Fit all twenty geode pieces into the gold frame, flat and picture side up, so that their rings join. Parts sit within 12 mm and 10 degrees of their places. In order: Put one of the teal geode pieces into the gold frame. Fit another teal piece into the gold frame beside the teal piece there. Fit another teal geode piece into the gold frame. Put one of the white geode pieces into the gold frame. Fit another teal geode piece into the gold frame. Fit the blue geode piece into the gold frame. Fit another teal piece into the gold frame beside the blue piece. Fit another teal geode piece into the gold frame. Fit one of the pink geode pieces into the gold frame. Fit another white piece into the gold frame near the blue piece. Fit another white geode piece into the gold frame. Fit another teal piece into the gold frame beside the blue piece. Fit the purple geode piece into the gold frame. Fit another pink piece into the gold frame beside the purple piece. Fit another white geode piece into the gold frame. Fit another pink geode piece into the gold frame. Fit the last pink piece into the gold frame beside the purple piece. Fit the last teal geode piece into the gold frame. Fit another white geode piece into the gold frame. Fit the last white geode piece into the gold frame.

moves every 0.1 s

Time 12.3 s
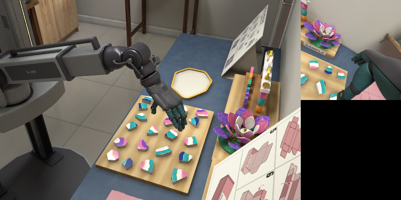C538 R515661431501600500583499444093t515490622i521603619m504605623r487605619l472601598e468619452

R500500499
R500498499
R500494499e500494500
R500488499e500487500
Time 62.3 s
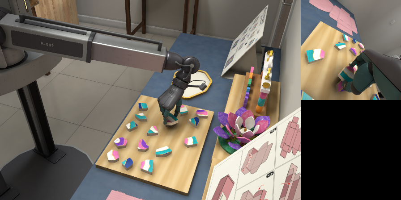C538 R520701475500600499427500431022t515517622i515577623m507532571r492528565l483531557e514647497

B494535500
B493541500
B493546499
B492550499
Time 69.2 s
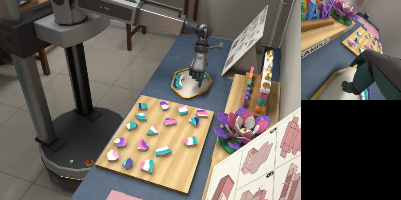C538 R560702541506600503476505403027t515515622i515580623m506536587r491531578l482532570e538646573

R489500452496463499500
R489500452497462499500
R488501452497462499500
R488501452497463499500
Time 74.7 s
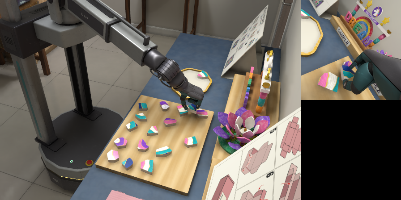C538 R545701496502600498599498517016t515520622i515571623m507532571r492528565l483531557e499647505

R499500547501465501500
R499500548501464501500
R499500547501464501500
R498500547501464501500
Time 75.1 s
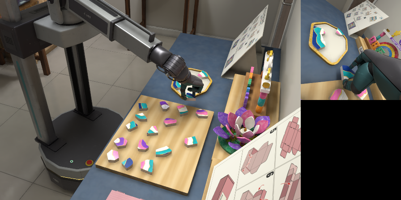C538 R545701516501600499578500563016t515520622i515571623m507532571r492528565l483531557e505647511

R498500547501464501500
R499500547501464501500
R499500547502464501500
R499500547502464501500
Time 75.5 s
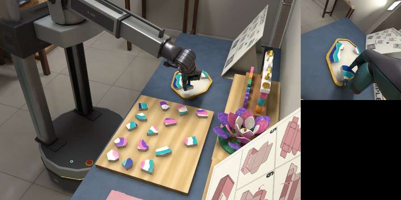C538 R544701533501600499543500590016t515520622i515571623m507532571r492528565l483531557e515647520

R499500548501464501500
R499500548501464501500
R499500547501464501500
R499501546501465501500
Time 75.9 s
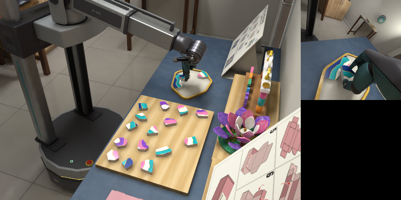C538 R543701556500600500486500599016t515520622i515571623m507532571r492528565l483531557e527647536

R499503547501465501500
R498505546502465501500
R498508542502468501500
R499510534501474501500
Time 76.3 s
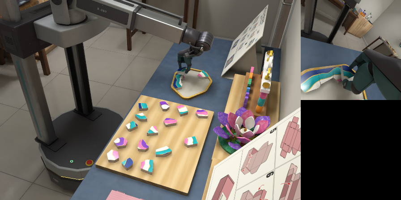C538 R542704574499600501442498581016t515520622i515571623m507532571r492528565l483531557e538649557

R499510524501481501500
R500507513501490501500
R500505504500496500500
R500503500500499500500
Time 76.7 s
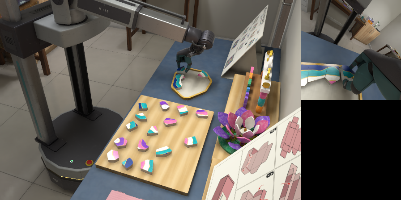C538 R542707580498600501431498573016t515520622i515571623m507532571r492528565l483531557e541652566

hold
hold
hold
R501500500497500503500
R502500501495499506500
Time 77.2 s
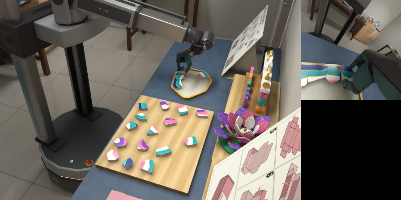C538 R542707580496600500431498573016t515520622i515571623m507532571r492528565l483531557e542653567

R502502501496499505500
R501503499
R500505499
R500507499
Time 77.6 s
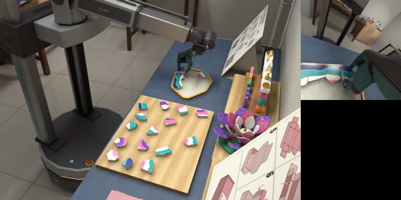C538 R543709580492600496431497572016t515520622i515571623m507532571r492528565l483531557e545654569

R499507499502500502500
R498506498503500503500
R498504498504500503500
R498502498503500502500t501509498i501490498r500501499
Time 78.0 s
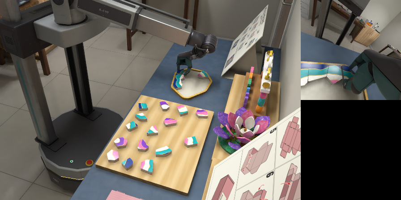C538 R542711580489599499431492572016t515520622i515571623m507532571r492528565l483531557e546658567

R499502498t500503500i500497500r500500499
Rt500499500i500501500r500499500
Rr500499500
Rt500499500i501500500
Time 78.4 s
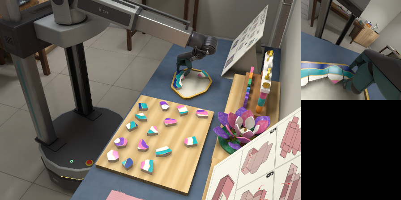C538 R542712580488599500431491572018t515519622i515573623m507532571r492528565l483531557e546659567

Rt500499500i500501500
Rt500497500i500503500
Rt500494500i499508500m500500505r500501504l500500502
Rt500496500m500502511r500501505l499500509
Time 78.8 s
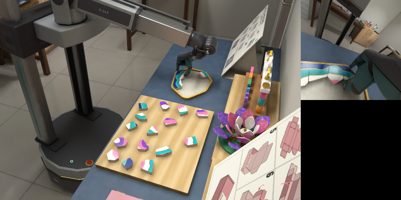C538 R542712580488599500431491572023t515516622i515576623m507532571r492527566l483531557e546659567

Rt500498500m500503508r499503509l499500506
Rm500501505r499502506l499501506
Rm499501503r499502505l500502504
R500497499m499502504r500501504l500501506
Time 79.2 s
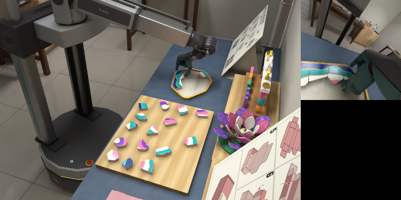C538 R542712580488599500431491572028t515514622i515581623m507534580r492530574l482531564e546659567

R499494498t500501500i500503500m499503506r500501503l500501506
R498489495500502500500t500504500i500499500m500502505r500501502l500500504
R496485488499506500500
R490483475498514500500
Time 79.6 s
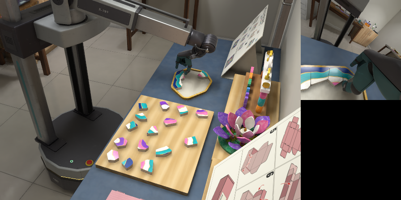C538 R541708578488599500434492575027t515517622i515581623m506536586r491531578l482532570e544655564

R485484462497522500500i500498500
R480487450497529499500t500501500i500498500
R478491444496533498500t500496500i500498500
R476495441496535498500i500498500
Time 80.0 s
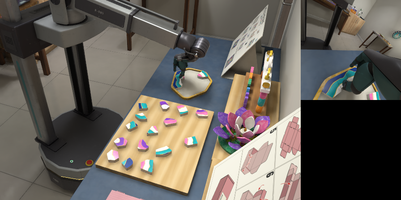C538 R535703562489599501461495592024t515518622i515579623m506536586r491531578l482532570e529649543

R476498440496535499500
R476500440496535499500
R475501439496536498500
R475501439496536498500
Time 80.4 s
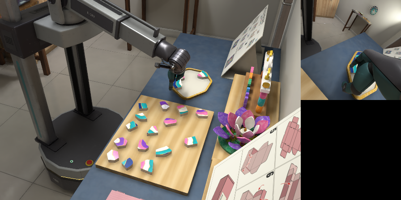C538 R523702534492600500519501598028t515514622i515577623m506536586r491531578l482532570e506647520

R476500440496535498500
R476500440496535499500i500503500
R476500440496535499500t500505500i500498500m500500499r500499498l501500499
R476501439496535498500t500501500i500503500m500500501r500500499l500500501
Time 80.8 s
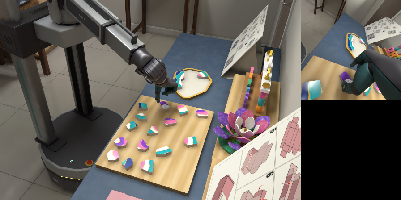C538 R514702512494600500560504580028t515514622i515578623m506536586r491531578l482532570e485646503

R477501440497535498500t500503500i500499500l500500501
R477501440497536498500t500503500m500500501
R477501440497536498500i500499500
R476501440497536498500
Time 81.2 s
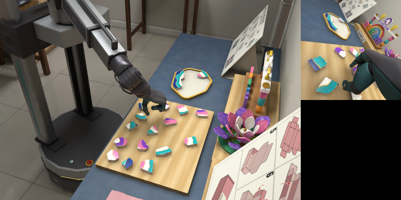C538 R503702484497600500594503533023t515519622i515578623m506536587r491532578l482532571e467646491

R476501440497536499500
R477500440498536499500t500501500
R478500440498535498500
R477501440498535498500
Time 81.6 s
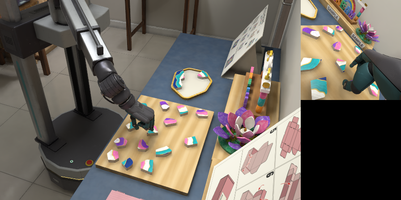C538 R493701458499600499598501482022t515520622i515578623m506536587r491532578l482532571e455647482

R477501441498536498500
R478501442498535499500t500499500i500504500
R480502445498532499500t500505499i500499500m500500499l501500499
R485503456499526499500t500501500i500503500l501500500
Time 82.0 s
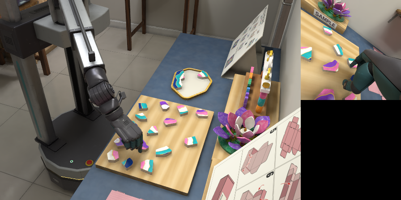C538 R483702434502600498578498437023t515520622i515580623m506536587r491532578l482532570e450648472

R489505468499519499500t500499500i500499500
R495505482499511500500t500498501
R500505493499505501500
R502503499m500500501
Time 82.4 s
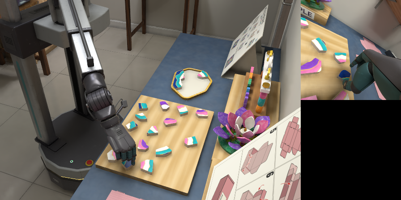C538 R480703425503600498564497423023t515520622i515579623m506536586r491532578l482532570e450650468

Ri500499500
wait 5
R501500500t500505499m500500499
Rt500500499i499503500
Rt500499500i499500500
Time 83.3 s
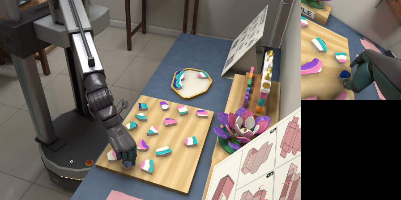C538 R480704425502600497564497423021t515522622i515580623m506536586r491532578l482532570e450650468

R501500500i500499500
Ri500500499
Ri500501500
Ri500499500
R500501500t500502499i500497500
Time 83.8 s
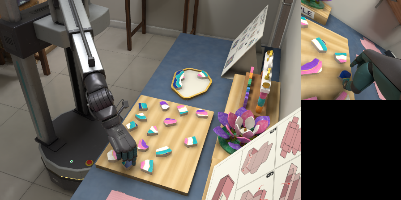C538 R481704425502600497564497423023t515520622i515579623m506536586r491532578l482532570e450650468

R500504500500501500500t501508498i501491499m500499499r500499498l500500499
R499508499500502500500t501513497i501487499m500498496r500499496l501499497
R499510499t500498500i500501500m500500501r499500500l500501501
R500510500i499504500r500500501
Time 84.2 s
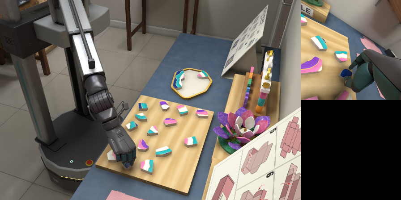C538 R480706425502600497563497422009t516528620i516569623m507535584r491531576l482531568e450652468

R501509500l500501502
R501507500t500496501
hold
hold
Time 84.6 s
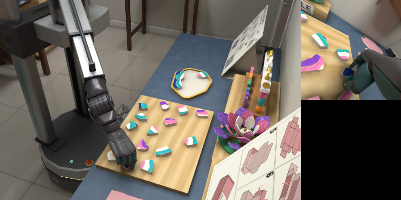C538 R480709425502600497563497422020t515520622i515575623m507536587r491531578l482532570e450655468

Rt500503500
Rt500506500i500497500
R500501500t500509500i500494500
Rt500510500i500491500
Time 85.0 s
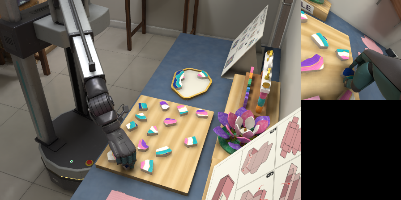C538 R480709425502600497563497422013t515526622i515571623m507536587r491531578l482532570e450655468

Rt500504500i501491500
Rt500502499i501500500m500500499
Rt501507497i501495499m500499497r500499497l501500498
Rt501513495i501490498m500498496r500499496l502499496
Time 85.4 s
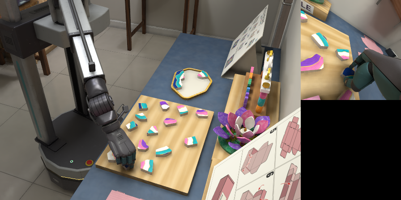C538 R480709425502600497563497422011t515527622i515571623m507536585r492531577l482532569e450655468

Rt501512496i501489498m500498496r500499496
Rt501513496i502486497m500498496r500499496l502499496
Rt501513497m500498496r500499496l501499496
Rm500499496r500499496
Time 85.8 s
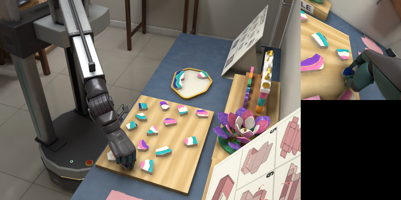C538 R480709425502600497563497422009t515528622i516570623m507533581r492529572l483531563e450655468

Rm500499496r500499496l501500496
Ri501487498m500499496r500499496l501500496
Rm500499496r500499496
Rm500499496r500499496l500500497
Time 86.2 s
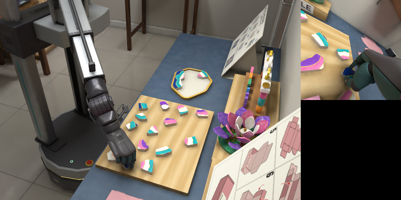C538 R480709425502600497563497422008t515528622i515570623m507532576r492528568l484530559e450655468

Rm500499496r500500496
hold
R501500500m500500497r500500497
hold
R501497500
R501494500m500501498r500501498
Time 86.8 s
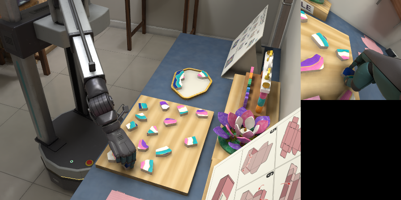C538 R480709425502600497563497422008t515528622i515570623m507532571r492528565l483530557e450654468

R503490504500502500500
R507487510500505500500
R514486522500510500500
R521487534500515500500
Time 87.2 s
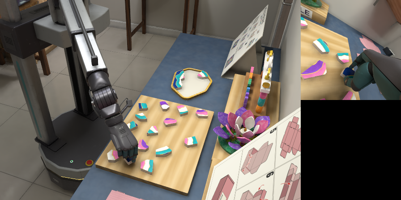C538 R483704430502600497557497418008t515528622i515570623m507532570r492529564l483530557e454650474

R528491546501520500500
R531495552501523500500
R533498555500525501500
R534499556500525501500
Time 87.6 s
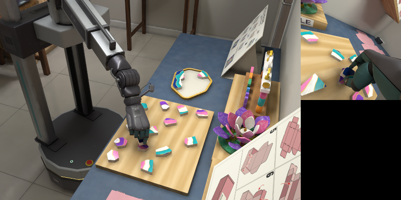C538 R495702451501600497529497404008t515528622i515570623m507532570r492529564l483530557e469647498

R534500555500525500500
R533501555501526500500
R533501555501526500500
R534501554501525500500
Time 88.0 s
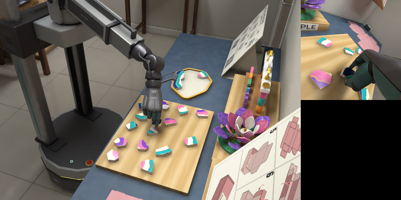C538 R509701474500600497492497400008t515528622i515570623m507532570r492529564l483530557e489647520

R534501555501525500500
R534501555501525500500
R533501555501525501500
R534501555502526501500
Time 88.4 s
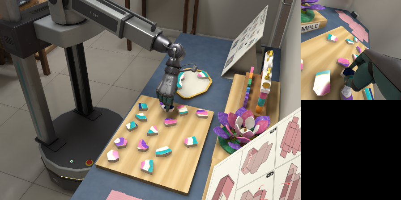C538 R522702498500600496458496409008t515528622i515570623m507532570r492529564l483530557e510648538

R534502555502526500500
R534503555501525500500
R532506553501524500500
R531509550502523500500
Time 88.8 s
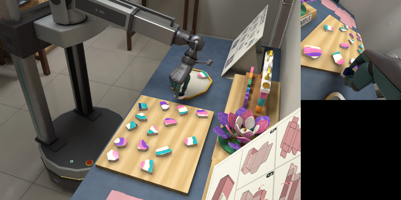C538 R536702521499600495429496430008t515528622i515570623m507532570r492529564l483530557e531649553

R525511540502519501500
R518511529502514501500
R510509516502508500500
R504506506
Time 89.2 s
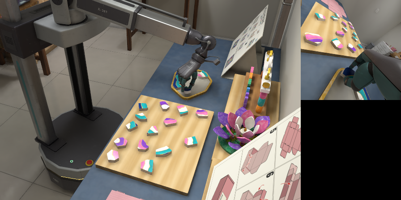C538 R543706534498600496416496446008t515528622i515570623m507532570r492529564l483530557e543653560

R501503500
hold
hold
hold
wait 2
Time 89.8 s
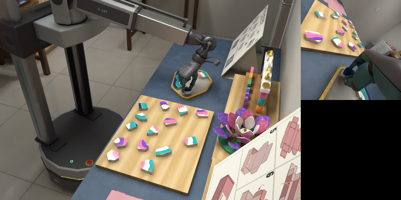C538 R544707535498600497415497447008t515528622i515570623m507532570r492529564l483530557e543653560

hold
R499500499
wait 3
R500502498
R501504498
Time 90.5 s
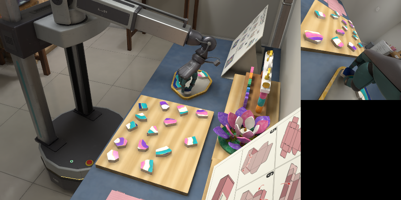C538 R544707534498600498415497447008t515528622i515570623m507532570r492529564l483530557e543653559

R501506498
R500507499
R500507499499500503500
R501506499497500506500
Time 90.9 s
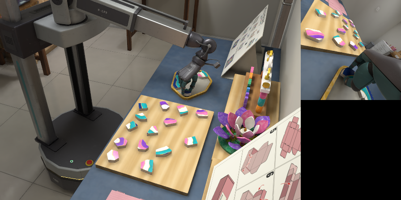C538 R544710534496600497416495447008t515528622i515570623m507532570r492529564l483530557e544656559

R502505498496500506500
R502503497497500505500t501510497i501489498
R501502497t500503499i500496499r500500499
Rt500499500i500501500r500500501
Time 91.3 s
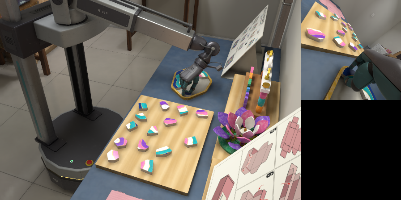C538 R544712533489599493416487447009t515528622i515571623m507532570r493529564l483530557e548660560

R500501499r499500500
Rt500499500i500501500r500500499
Ri500501500r500500499
Rt500497500i500503500
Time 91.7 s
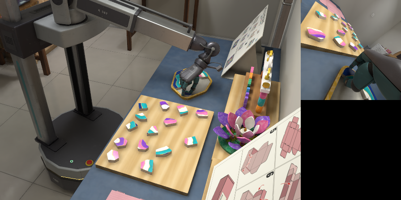C538 R544712533489599493416487447011t515526622i515573623m507532570r493529565l483530557e548660560

hold
Rt500495500m500500503r499501504l500499504
Rt500496500m500502509r499501506l500501508
Ri500499500l500501507
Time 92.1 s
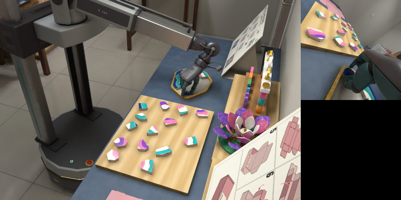C538 R544712533489599493416487447017t515522622i515575623m507533573r492529569l483530560e548660560

Rm500501507r500500506
R499497499i500499500m500501504r500500505l500502507
R499493499t500497500i500502500m500501503l500501506
R497489496t500494500i500505500m500501503r500501502l500501505
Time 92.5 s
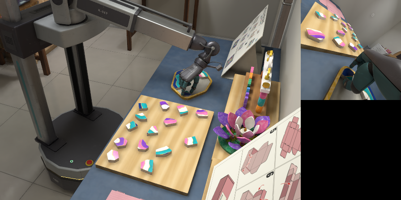C538 R544711533489599493416487447019t515520622i515575623m507534580r492530576l482532568e548659560

R493485492t500495500m499501503r499501501
R483484483501500499500m499501503r499501501
R472484473m500501503
R461487463501500498500m500501503
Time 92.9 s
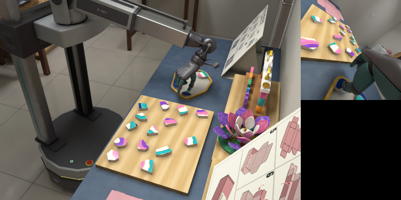C538 R538705527490599494416489447027t515516622i515579623m506536584r491531578l482532570e541653555

R455490458501500498500
R452495455501500498500m500501502
R451498454501500498500
R451500454501500497500m500500501
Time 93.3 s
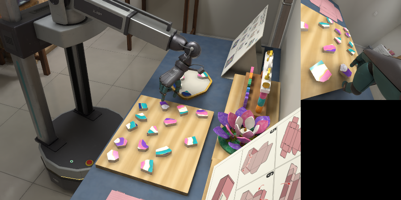C538 R521702511493600496416492447028t515515622i515580623m506536586r491531578l482532570e521649539

R451500454501500497500
R451500454501500498500
R452500454501500498500
R453501455501500498500
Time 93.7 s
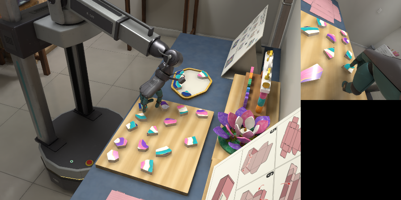C538 R501702493497600498415497447028t515515622i515580623m506536587r491531578l482532570e501648523

R456501458501500498500
R465503466
R474504475500500499500
R486505485
